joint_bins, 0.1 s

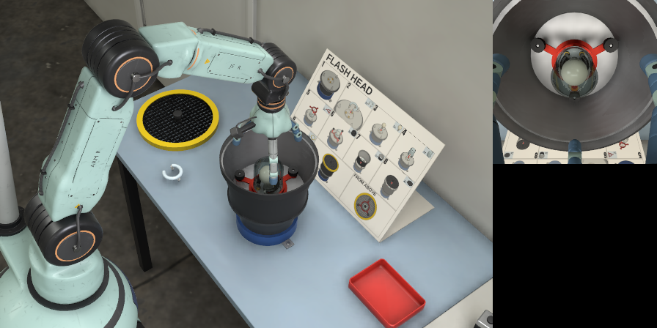R joints 2 13 102 0 56 -62, 455 -12 259, 0 0 -100, 49 87 0, 142, tips 0 -82 146, 71 41 147, -71 41 147. Torso joints 271. Base. Camera -181 -851 1408, 37 55 -75, 83 -56 0

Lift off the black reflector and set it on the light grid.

128 130 130 129 124 127 255 128 128 128 128 128 128 128 128 128 128 128 128 128
